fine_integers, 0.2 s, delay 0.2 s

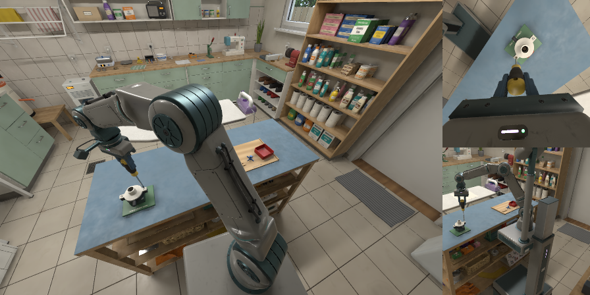R 463 360 257, 1 0 -100, 61 79 0, 31. Base. Head -18 44. Camera 2 125 708, 68 -22 -70, -30 -95 0
46267,36047,25743,10169,29614,-7,3107,0,0,0,-3078,7697

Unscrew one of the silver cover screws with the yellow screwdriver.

46321,36124,25697,22905,21488,-237,2144,7,1,-5,-3073,7696
